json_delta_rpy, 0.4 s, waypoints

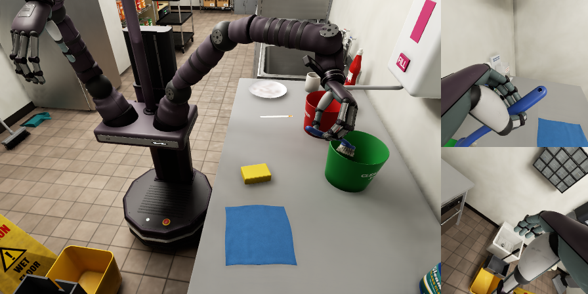R 489 25 445, 0 0 -100, 100 0 0, 114, tips 15 -24 137, 21 109 141, 4 109 141, -13 110 136, -28 111 118. L 475 733 291, 56 -34 -76, -75 -60 -28, 19, tips 16 -25 139, 21 -60 140, 4 -59 140, -12 -57 136, -27 -57 121. Camera 1064 563 706, -76 -14 -64, -16 99 -2

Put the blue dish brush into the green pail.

{"right": {"position": {"x": 0.1, "y": -0.2, "z": 0.0}, "rotation": {"roll": 0.0, "pitch": -0.1, "yaw": 0.0}}, "left": {"position": {"x": -67.4, "y": 75.1, "z": 14.7}, "rotation": {"roll": -8.4, "pitch": -6.6, "yaw": 8.0}, "grip": 0.03, "thumb": {"thumb_x": -1.0, "thumb_y": -29.0, "thumb_z": -10.0}, "index": {"index_x": -1.0, "index_y": 17.0, "index_z": -7.0}, "middle": {"middle_x": 0.5, "middle_y": 7.7, "middle_z": -3.7}, "ring": {"ring_x": 0.7, "ring_y": 3.8, "ring_z": -1.7}, "little": {"little_x": 0.0, "little_y": 0.1, "little_z": 0.0}}}
